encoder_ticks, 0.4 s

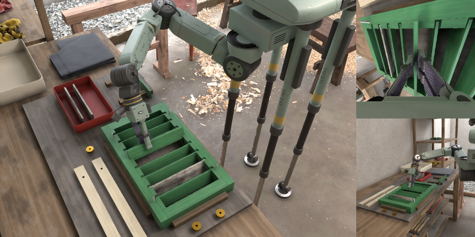R joints 70 107 -91 114 -49 61 37, 667 39 86, 3 53 -84, -3 -84 -54, 7. Torso joints 587. Base. Camera 1007 747 981, -39 -59 -71, -83 56 0
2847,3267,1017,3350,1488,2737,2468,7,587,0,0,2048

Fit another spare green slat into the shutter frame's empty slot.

2817,3256,981,3357,1460,2704,2483,0,587,0,0,2048
